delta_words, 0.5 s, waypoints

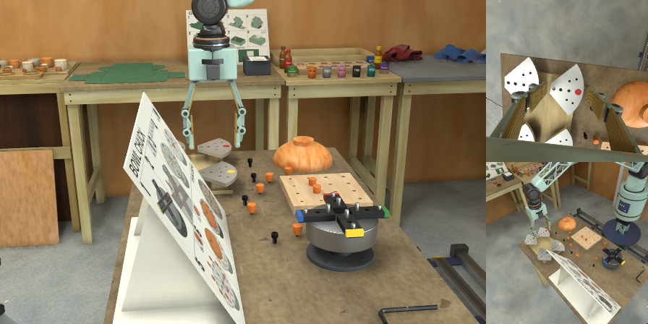R -78 446 1424, 0 100 0, 100 0 9, 105. Base. Camera 507, 0 34 94, 100 1 0

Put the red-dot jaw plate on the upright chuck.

R down 3 near 1 tipaway 0 close 40 B500500500
